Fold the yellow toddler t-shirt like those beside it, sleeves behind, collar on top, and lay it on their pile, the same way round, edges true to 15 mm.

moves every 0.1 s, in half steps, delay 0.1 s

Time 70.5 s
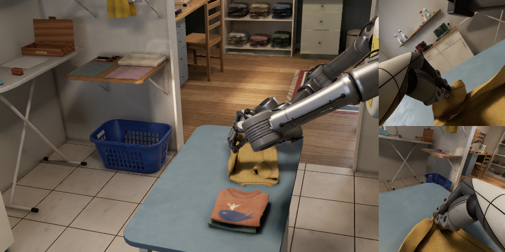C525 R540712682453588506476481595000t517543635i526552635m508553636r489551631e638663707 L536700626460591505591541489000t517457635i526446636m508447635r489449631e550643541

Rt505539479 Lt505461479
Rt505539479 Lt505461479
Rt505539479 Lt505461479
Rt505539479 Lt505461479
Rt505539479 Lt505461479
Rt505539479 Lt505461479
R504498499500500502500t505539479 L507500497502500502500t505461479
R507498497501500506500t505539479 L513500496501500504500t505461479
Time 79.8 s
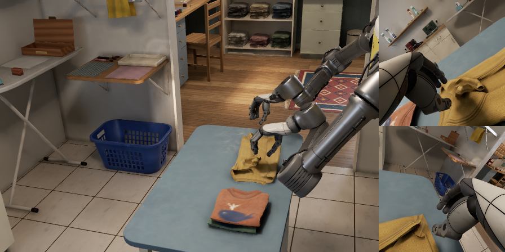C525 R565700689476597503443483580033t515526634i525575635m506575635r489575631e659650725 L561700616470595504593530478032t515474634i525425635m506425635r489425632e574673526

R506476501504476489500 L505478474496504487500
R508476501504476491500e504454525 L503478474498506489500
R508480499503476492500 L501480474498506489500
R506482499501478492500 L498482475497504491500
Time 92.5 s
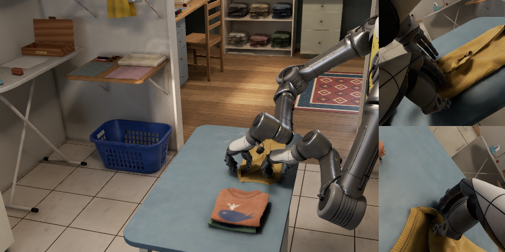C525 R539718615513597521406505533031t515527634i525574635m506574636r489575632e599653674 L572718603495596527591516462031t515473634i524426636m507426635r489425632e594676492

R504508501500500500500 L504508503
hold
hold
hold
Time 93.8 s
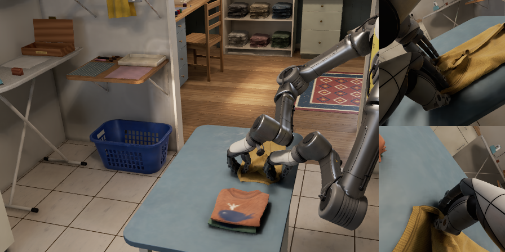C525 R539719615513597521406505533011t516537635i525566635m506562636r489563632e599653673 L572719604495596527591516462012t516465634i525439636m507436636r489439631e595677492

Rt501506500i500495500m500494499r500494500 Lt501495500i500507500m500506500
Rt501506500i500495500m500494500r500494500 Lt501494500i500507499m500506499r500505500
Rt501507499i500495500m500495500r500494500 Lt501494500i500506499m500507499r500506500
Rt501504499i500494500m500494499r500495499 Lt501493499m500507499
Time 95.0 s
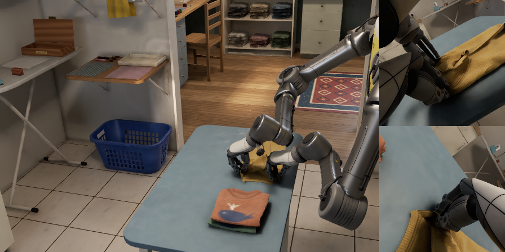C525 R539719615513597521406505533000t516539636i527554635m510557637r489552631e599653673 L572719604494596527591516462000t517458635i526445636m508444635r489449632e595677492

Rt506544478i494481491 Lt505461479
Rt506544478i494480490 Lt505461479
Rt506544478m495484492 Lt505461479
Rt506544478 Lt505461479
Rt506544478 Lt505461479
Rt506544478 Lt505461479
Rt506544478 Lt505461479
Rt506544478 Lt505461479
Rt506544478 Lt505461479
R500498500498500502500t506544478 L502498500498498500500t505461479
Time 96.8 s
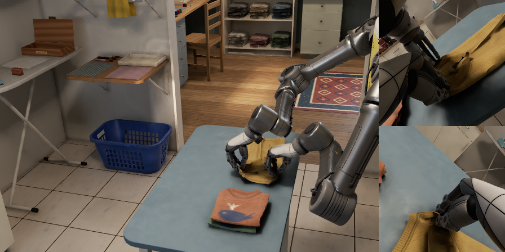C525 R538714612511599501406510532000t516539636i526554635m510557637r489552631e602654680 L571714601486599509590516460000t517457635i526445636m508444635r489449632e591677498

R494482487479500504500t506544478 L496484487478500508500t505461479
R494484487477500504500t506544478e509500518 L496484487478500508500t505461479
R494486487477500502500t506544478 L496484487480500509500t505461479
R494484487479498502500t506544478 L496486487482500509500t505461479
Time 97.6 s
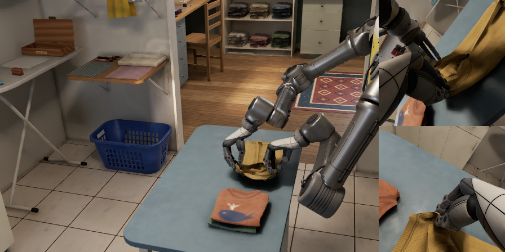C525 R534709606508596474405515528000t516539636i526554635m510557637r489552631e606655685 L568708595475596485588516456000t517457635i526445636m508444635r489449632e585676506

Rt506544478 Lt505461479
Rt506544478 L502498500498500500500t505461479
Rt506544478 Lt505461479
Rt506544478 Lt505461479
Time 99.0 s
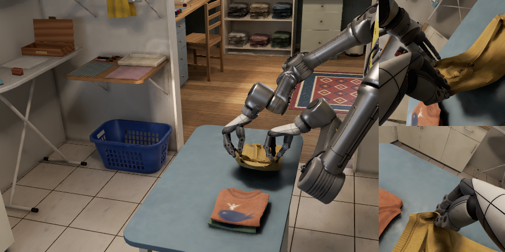C525 R534694605508596472405515528000t516539636i526554635m510557637r489552631e607643686 L568694594475595483588516455000t517457635i526445636m508444635r489449632e584665507

R502454500t506544478e500454500 L502456500t505461479e498454500
R504456501t506544478e500456500 L504456501t505461479e498454500
R504460501t506544478e500458498 L504460501t505461479e498454498
R502472500t506544478e502464498 L502472500t505461479e501460496
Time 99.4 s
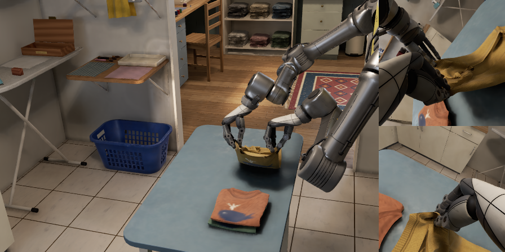C525 R534685605508596473405515528000t516539636i526554635m510557637r489552631e607634686 L568685594474595483588516455000t517457635i526445636m508444635r489449632e584656507

R502486500t506544478 L502488500t505461479
Rt506544478 Lt505461479
Rt506544478 L502498500t505461479
Rt506544478 Lt505461479
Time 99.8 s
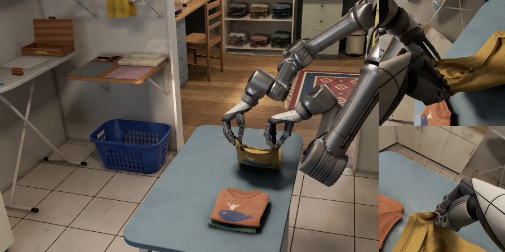C525 R534683605508596473405516528000t516539636i526554635m510557637r489552631e607630685 L568683594474595483588516455000t517457635i526445636m508444635r489449632e585651506

Rt506544478 Lt505461479
Rt506544478 Lt505461479
Rt506544478 Lt505461479
Rt506544478 Lt505461479
Rt506544478 Lt505461479
Rt506544478 Lt505461479
Rt506544478 Lt505461479 B500507500
Rt506544478 Lt505461479 B500520500
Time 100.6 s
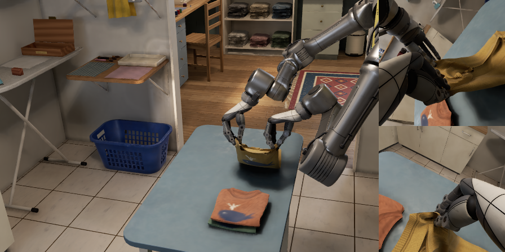C525 R534683606508596473405515528000t516539636i526554635m510557637r489552631e607630685 L568683594474595483588516455000t517457635i526445636m508444635r489449632e584651506

Rt506544478 Lt505461479 B500536500
Rt506544478 Lt505461479 B500547500
Rt506544478 Lt505461479 B500553500
Rt506544478 Lt505461479 B500550501
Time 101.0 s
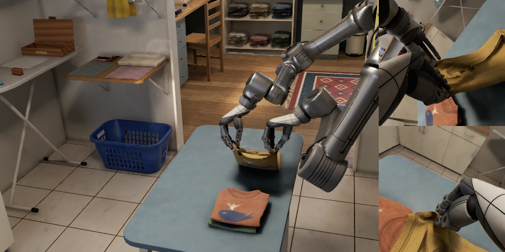C525 R530683594507596472405515528000t516539636i526554635m510557637r489552631e603630673 L564682583474595483588516455000t517457635i526445636m508444635r489449632e580651494

Rt506544478 Lt505461479 B500541501
Rt506544478 Lt505461479 B500525500
Rt506544478 Lt505461479
R506496511498500502500t506544478 Lt505461479
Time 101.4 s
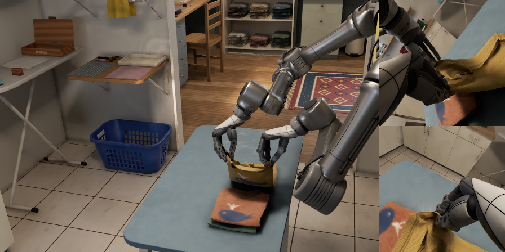C525 R524683576508596473405515528000t516539636i526554635m510557637r489552631e597630658 L558683565475595484588516455000t517457635i526445636m508444635r489449632e575651479

Rt506544478 Lt505461479
Rt506544478 Lt505461479
Rt506544478 Lt505461479
Rt506544478 Lt505461479
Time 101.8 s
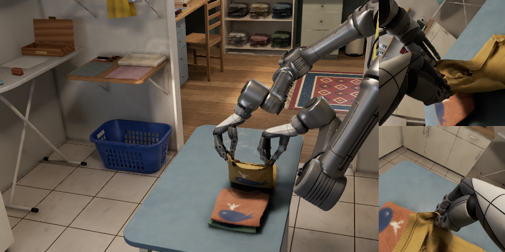C525 R525683578507596472405515528000t516539636i526554635m510557637r489552631e597630657 L558682567474595483588516455000t517457635i526445636m508444635r489449632e575651478

Rt506544478 Lt505461479
Rt506544478 Lt505461479
Rt506544478 Lt505461479
Rt506544478 Lt505461479
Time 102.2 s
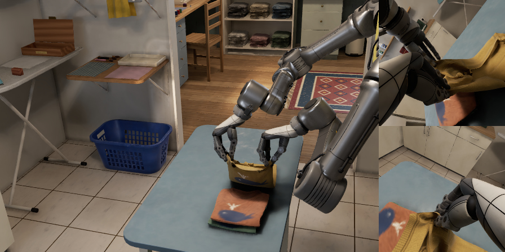C525 R524683577507596472405515527000t516539636i526554635m510557637r489552631e597630657 L558683566475595483588516455000t517457635i526445636m508444635r489449632e575651478

Rt506544478 Lt505461479
Rt506544478 Lt505461479
Rt506544478 Lt505461479
R500498498t506544478 L500498498t505461479
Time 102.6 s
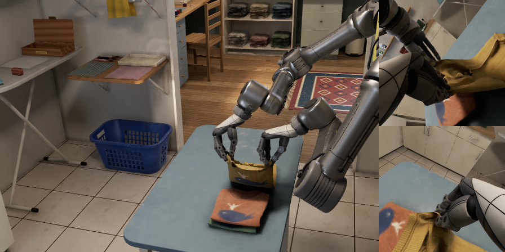C525 R525683577507596472405515528000t516539636i526554635m510557637r489552631e597630657 L558683566474595483588516455000t517457635i526445636m508444635r489449632e575651478

R499498494498500502500t506544478 L499498494498500502500t505461479
R496496487493500503500t506544478 L497496485494500501500t505461479
R495496481491500503500t506544478 L496496479491500503500t505461479
R492494474489500502500t506544478 L492496474489500504500t505461479
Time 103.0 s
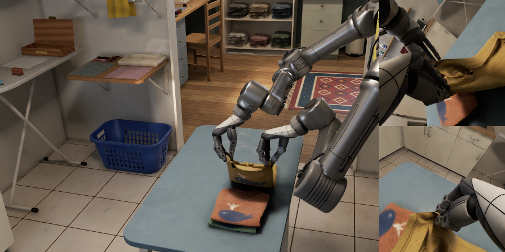C525 R524682576506595470405515527000t516539636i526554635m510557637r489552631e597630656 L557682564474595481588515455000t517457635i526445636m508444635r489449632e575650477

R489494468489500504500t506544478 L491496472489500504500t505461479
R488494465489500506500t506544478 L487494467487500504500t505461479
R487496467487500506500t506544478 L487494467487500504500t505461479e485482483
R489496468487500504500t506544478 L489496468487500504500t505461479
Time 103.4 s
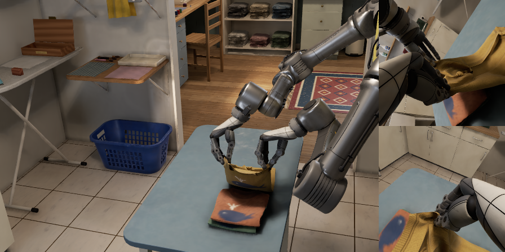C525 R521682569504593463405515526000t516539636i526554635m510557637r489552631e597632653 L555682558472592474588514454000t517457635i526445636m508444635r489449632e573648474

R489496468487500504500t506544478 L489496468487500504500t505461479
R489494468487500506500t506544478e497508481 L489496468487500504500t505461479
R489496468487500506500t506544477e497508483 L489496468487500506500t505461479
R492496466487500506500t506544477e500510480 L490496466487500506500t505461479
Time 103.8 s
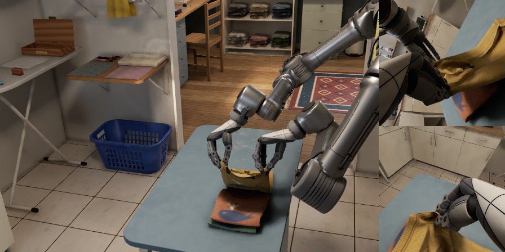C525 R518681563502590456404514525000t516539636i526554635m510557637r489552631e597634649 L552681552469589467587513453000t517457635i526445636m508444635r489449632e571645470

R491496468487500504500t506544478 L490496466487500504500t505461479
R489496468487500504500t506544478 L489496468487498504500t505461479
R490496466487500506500t506544478 L491496468487500504500t505461479
R491496468487502506500t506544478 L491496468487500504500t505461479
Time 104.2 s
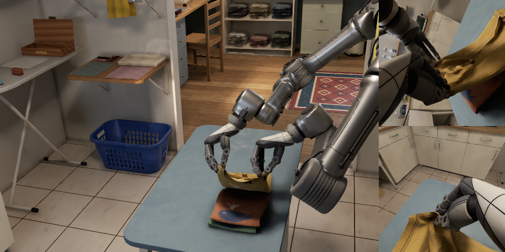C525 R515680554500585447404514523000t516539636i526554635m510557637r489552631e597637644 L549680543466584459587511452000t517457635i526445636m508444635r489449632e570643466

R491496468487502506500t506544477 L491496468487500504500t505461479e489482484
R493496472487500504500t506544477 L493498470487500504500t505461479e488482488
R494496477489500502500t506544478 L494496477489500504500t505461479
R497496485493500503500t506544478 L497498485t505461479
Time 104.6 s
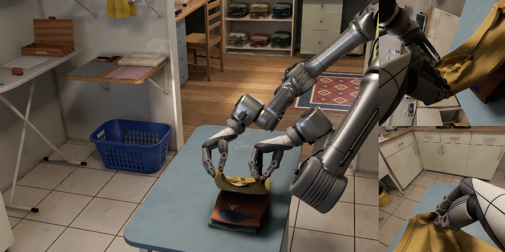C525 R513680547497580440403513522000t516539636i526554635m510557637r489552631e598639639 L546680536464580451586509450000t517457635i526444636m508444635r489449632e569639463

R499498492t506544478 L499498492496500501500t505461479
R503498496498500502500t506544478 L501498496t505461479
Rt506544478 Lt505461479
Rt506544478 Lt505461479
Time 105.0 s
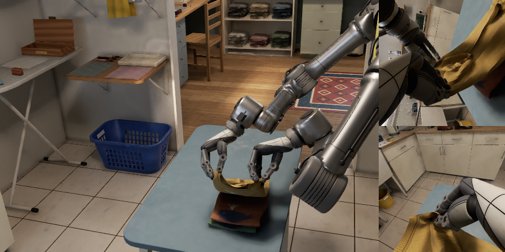C525 R512680544496578438403512522000t516539636i526554635m510557637r489552631e598640637 L545680534463577449586508450000t517457635i526444636m508444635r489449632e569638462

Rt506544478 Lt505461479
Rt506544478 Lt505461479
Rt506544478 Lt505461479
R502498500t506544478 Lt505461479
R500498498t506544478 L503498496t505461479
R501498494500502500500t506544478 L501500492t505461479
R500500490t506544478 L498502486498502500500t505461479
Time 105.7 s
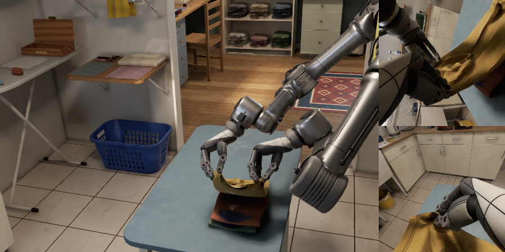C525 R512680544496578437403512522000t516539636i526554635m510557637r489552631e598640637 L545680533463577449586508450000t517457635i526444636m508444635r489449632e569638461

R499502484500502498500t506544478 L498502479498502498500t505461479
R498504479498504498500t506544478 L495504473498504498500t505461479
R496504475498504498500t506544478 L493506470498504498500t505461479
R496506475500504498500t506544478e489494472 L493506468498504498500t505461479
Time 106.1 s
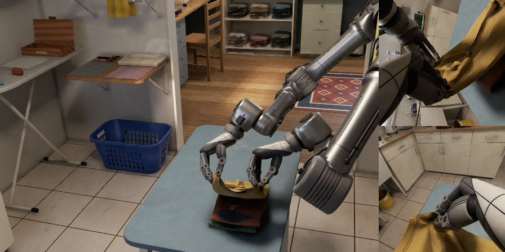C525 R511681540495577437404514524000t516539636i526554635m510557637r489552631e598641633 L544681528463577449585507448000t517457635i526444636m508444635r489449632e569635456

R494506475500504498500t506544478 L493506468498504498500t505461479
R494506477500504498500t506544478 L493508468t505461479e500468467
R495506473500502498500t506544478 L493508468498502498500t505461479
R495508473500502498500t506544478 L491508468t505461479
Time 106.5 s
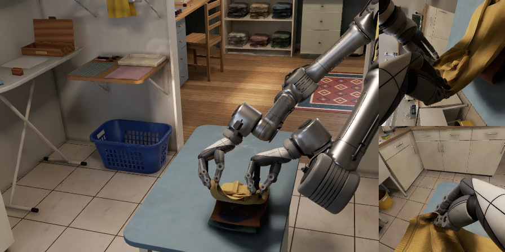C525 R509683535495578437405516527000t516539636i526554635m510557637r489552631e596640627 L542683522463577449584505446000t517457635i526444636m508444635r489449632e570630449

R495510473500502498500t506544478 L491510468500502498500t505461479
R495510473t506544478e481484470 L491510468t505461479
R493510470502502500500t506544478e472472477 L493510470t505461479
R491510472t506544478e468466474 L493510472502500500500t505461479
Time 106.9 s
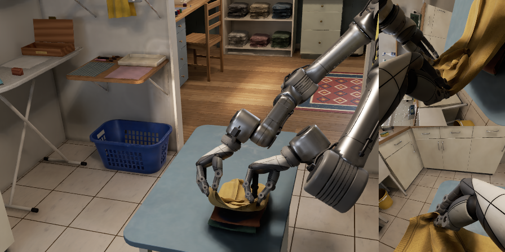C525 R507685528496578438405517528000t516539636i526554635m510557637r489552631e594639620 L540685515463578449584504445000t517457635i526444636m508444635r489449632e572624443

R491510472502500498500t506544478e471466470 L493512472t505461479
R493510472t506544478e473468467 L491512470502500498500t505461479
R493510472502500500500t506544478e478470466 L493512470502500498500t505461479
R494508475t506544478e482474466 L494508475t505461479
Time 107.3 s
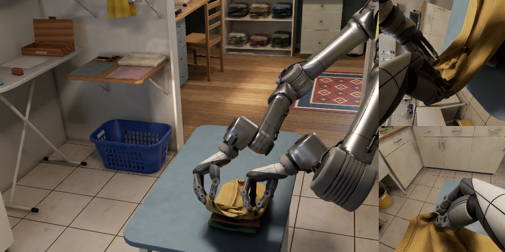C525 R505688522496579439406517528000t516539636i526554635m510557637r489552631e588632615 L537688508464579450584504445000t517457635i526444636m508444635r489449632e574620438

R495506481502500500500t506544478e487480469 L495508481502500500500t505461479
R498504487t506544478e490484476 L498504487502500500500t505461479
R499500494t506544478e493486484 L499502494t505461479
Rt506544478 Lt505461479
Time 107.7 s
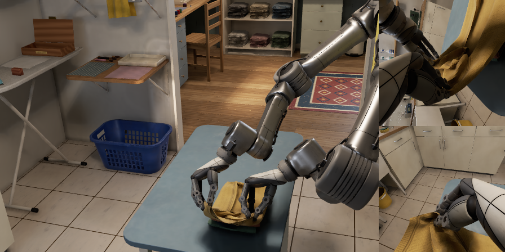C525 R503690518496580440406517528000t516539636i526554635m510557637r489552631e585628610 L536690505464579451584505446000t517457635i526444636m508444635r489449632e575617435

Rt506544478 Lt505461479
Rt506544478 L504498501t505461479
Rt506544478 Lt505461479
Rt506544478 Lt505461479
Rt506544478 Lt505461479
Rt506544478 Lt505461479
R502498498t506544478 L500498498t505461479
R501500496t506544478e494488489 L501498496t505461479
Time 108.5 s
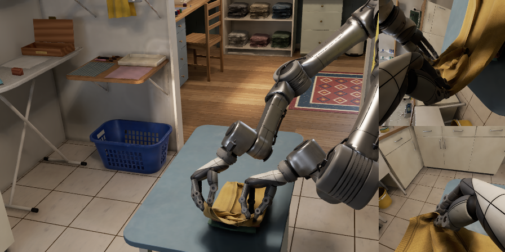C525 R503690518496580440406517528000t516539636i526554635m510557637r489552631e585627609 L536690504464580451584505446000t517457635i526444636m508444635r489449632e575616434

R499500492t506544478e489482482 L497500491t505461479
R496500487t506544478e490482476 L497500485t505461479
R495500483t506544478e493484470 L495500483t505461479
R495500483t506544478e494484466 L495502483t505461479
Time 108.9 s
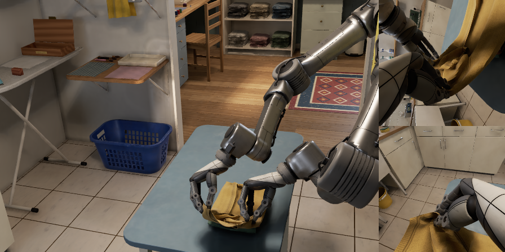C525 R502691516496580440406517528000t516539636i526554635m510557637r489552631e583625607 L535691502464579451584505446000t517457635i526444636m508444635r489449632e576615433

R495500483t506544478e496484465 L493502483t505461479
R495500485t506544478e498484465 L493500483t505461479
R495500483t506544478e498486463 L493500483t505461479
R495500483t506544478e501486462 L495502483t505461479
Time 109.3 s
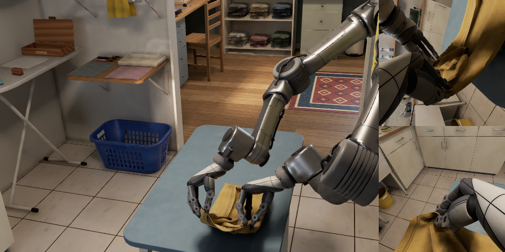C525 R500692512496580440405517528000t516539636i526554635m510557637r489552631e582622601 L533691498464579451584505446000t517457635i526444636m508444635r489449632e576612431

R496498487t506544478 L497500485t505461479
R499498494t506544478 L498498489t505461479
Rt506544478 L499498496t505461479
Rt506544478 Lt505461479
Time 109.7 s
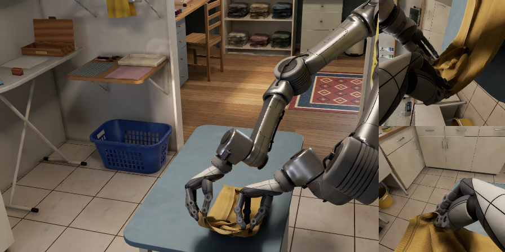C525 R499692509496580440406517528000t516539636i526554635m510557637r489552631e582620596 L532692495464580451584505445000t517457635i526444636m508444635r489449632e577610429

Rt506544478 Lt505461479
Rt506544478 Lt505461479
Rt506544478 Lt505461479
Rt506544478 Lt505461479
R506496503t506544478 Lt505461479
Rt506544478 Lt505461479
R506496503t506544478 Lt505461479
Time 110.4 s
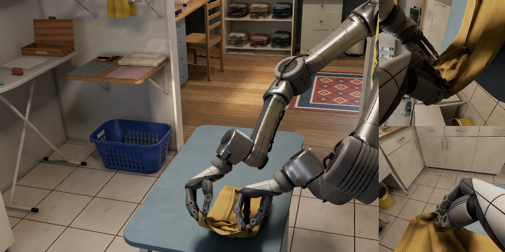C525 R499692509496580440406517528000t516539636i526554635m510557637r489552631e582620596 L532692495464580451584505446000t517457635i526444636m508444635r489449632e577609429

Rt506544478 Lt505461479
Rt506544478 Lt505461479
Rt506544478 Lt505461479
Rt506544478 L504498503t505461479
R504494503t506544478 L503496505t505461479
R505492507498498502500t506544478e493490507 L505492507498500502500t505461479
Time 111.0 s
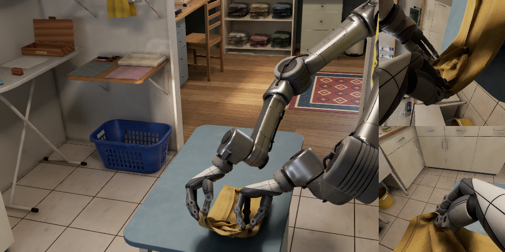C525 R499692509496580440406517528000t516539636i526554635m510557637r489552631e582620596 L532692495464579451584505446000t517457635i526444636m508444635r489449632e577609429

R506488513495498503500t506544478e486488520 L506488511495500503500t505461479
R507486517493500503500t506544478e489492528 L507486516493500503500t505461479
R508482522491500503500t506544478 L508480522489500502500t505461479
R512478524489500502500t506544478 L510476526487500504500t505461479
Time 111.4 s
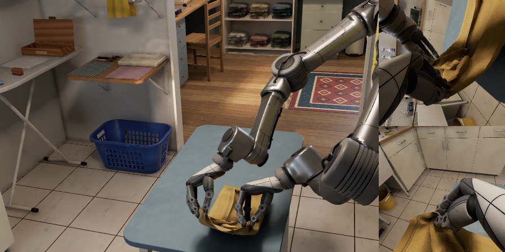C525 R500690511495578438405516527000t516539636i526554635m510557637r489552631e580618601 L532690497463578449584504445000t517457635i526444636m508444635r489449632e576611431

R513476529485500503500t506544478 L511474530487500504500t505461479
R513474531485500503500t506544478 L513472533485500505500t505461479
R513474533485498505500t506544478 L512472535485500505500t505461479e475528538
R513474533483498505500t506544478 L514474535485500505500t505461479
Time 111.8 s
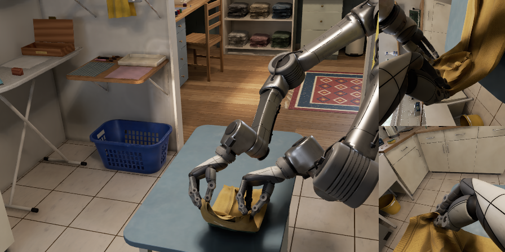C525 R502685516493572431405516527000t516539636i526554635m510557637r489552631e580621613 L534685502461572443583502445000t517457635i526444636m508444635r489449632e573616436

R514478535483500505500t506544478 L514476537483498505500t505461479
R514480537483500505500t506544478 L516478537483498505500t505461479
R516484537483498505500t506544478 L515480539483500505500t505461479
R515486539481498505500t506544478 L515482541483500505500t505461479
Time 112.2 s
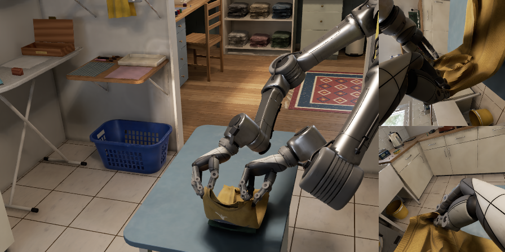C525 R504680523491564424404515525000t516539636i526554635m510557637r489552631e584626625 L536680509459564435584499445000t517457635i526444636m508444635r489449632e569624445

R515488539481500505500t506544477 L515484543481500507500t505461479
R515490541481500507500t506544477 L514488545481500507500t505461479e525572553
R515492539483500507500t506544478 L516492546483500507500t505461479e569598547
R517496540483500507500t506544478 L519494542483500505500t505461479e585600548
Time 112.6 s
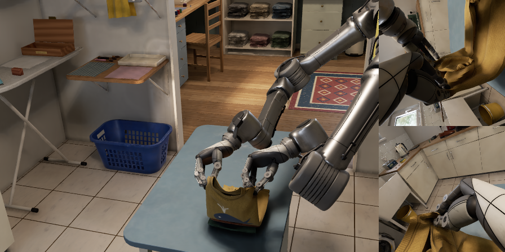C525 R506677530489554416404514522000t516539636i526554635m510557637r489552631e591634635 L538676518456553428584496445000t517457635i526444636m508444635r489449632e569634456

R517498540481500505500t506544478 L517496540483500507500t505461479e570580553
R515502541481500505500t506544478 L517500542483500507500t505461479e555564556
R513504543483500505500t506544477 L515504543483500507500t505461480e542550558
R513508541483500505500t506544477 L515506543483500505500t505461480e535542557
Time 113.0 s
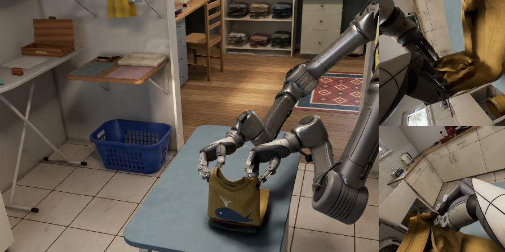C525 R509677538487543411403513521000t516539636i526554635m510557637r489552631e601642641 L542675526454543422584492447000t517457635i526444636m508444635r489449632e584652467

R515510539483500505500t506544478 L515510541485502505500t505461479e529534554
R515512539485500505500t506544478 L517512542487502506500t505462479e525530551
R514512537487500506500t506544478 L515512539487500506500t505462480e528526550
R514514537487500504500t506544478 L513514539487500504500t505462480e532526548
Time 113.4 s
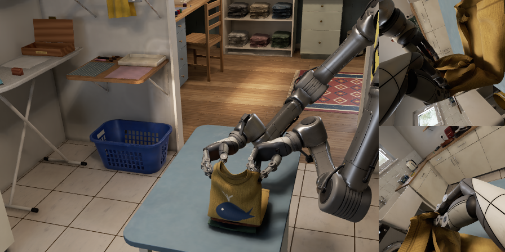C525 R512678546485532407403512519000t516539636i526554635m510557637r489552631e611649643 L544677534453532418584490447000t517457635i526444636m508443635r489449632e591659478

R513514533487500504500t506544478 L512514535489502504500t505462480e535522543
R511512528489500504500t506544478 L513512531491502505500t505462480e534520537
R508510522491500503500t506544478 L510510524491500503500t505462480e529514532
R507508517493500503500t506544478 L507508517494500501500t505462480e522510526
